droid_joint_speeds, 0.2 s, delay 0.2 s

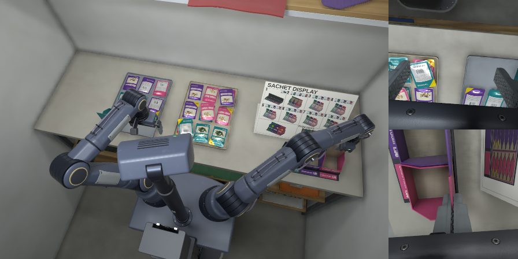R joints 33 42 -27 50 5 76 37, 434 -643 127, 0 0 -100, 100 1 0, 1. L joints -3 -16 16 114 -14 88 20, 260 210 303, 0 0 -100, 0 100 0, 110. Torso joints 533. Base. Camera -181 -157 1305, 43 15 -89, 23 -97 -5

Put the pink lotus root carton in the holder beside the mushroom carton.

[0.00, 0.00, 0.00, 0.00, 0.00, 0.00, 0.00, 0.84, 0.00, 0.00, 0.00, 0.00, 0.00, 0.00, 0.00, 0.00, 0.000, 0.000, 0.000, 0.00]
